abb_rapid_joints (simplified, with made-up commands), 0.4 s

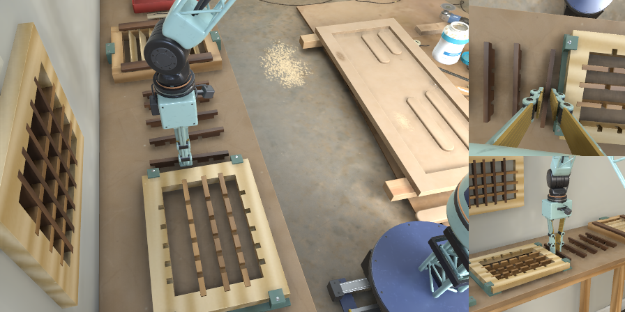R joints 20 54 89 0 37 -18, 848 -293 34, 0 0 -100, 3 100 0, 20. Torso joints 151. Camera 861 376 825, -14 -62 -77, -98 21 1
MoveAbsJ [19.8,54.1,89.4,0.2,36.5,-18.1], v10, fine, tool0;
g_MoveTo 19.8;
Set_torso [151.4];

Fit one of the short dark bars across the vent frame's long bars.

MoveAbsJ [19.8,54.1,89.4,0.2,36.6,-18.1], v10, fine, tool0;
g_MoveTo 0.0;
